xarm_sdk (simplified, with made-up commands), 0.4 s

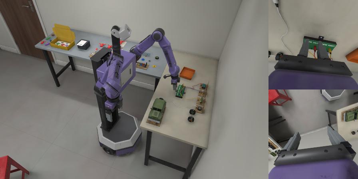R 354 -476 1262, 0 0 -100, 0 100 0, 94. L 477 306 857, 19 3 -98, -17 99 -1, 31. Base. Camera 785 -1008 2134, -35 61 -71, 87 50 0
right.set_servo_cartesian([353.6, -476.0, 1261.9, 180.0, 0.0, -180.0])
right.set_gripper_position(850)
left.set_servo_cartesian([477.1, 306.0, 857.5, -179.6, 11.1, -170.2])
left.set_gripper_position(277)
base.move(0.0, 0.0, 0.0)

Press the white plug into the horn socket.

right.set_servo_cartesian([353.8, -476.0, 1261.9, 180.0, 0.0, -180.0])
left.set_servo_cartesian([458.4, 261.5, 860.8, -179.2, -9.0, -169.3])
base.move(-0.1, 0.0, 0.0)
